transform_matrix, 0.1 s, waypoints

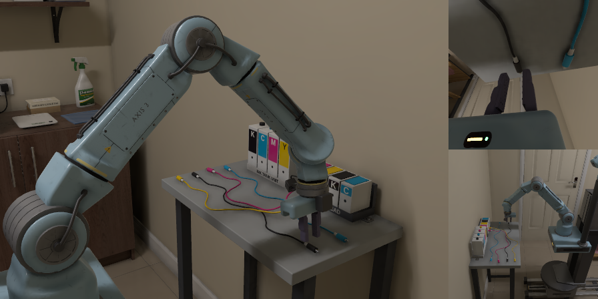R 587 -104 41, 1 -14 -99, 100 2 1, 24. Camera -62 -721 525, 53 79 -32, 83 -55 0
matrix: -0.016 1.000 0.008 0.587 0.990 0.017 -0.143 -0.104 -0.143 0.006 -0.990 0.041; gripper: 0.024

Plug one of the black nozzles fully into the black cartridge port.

matrix: 0.009 1.000 0.005 0.586 0.990 -0.008 -0.144 -0.107 -0.144 0.007 -0.990 0.038
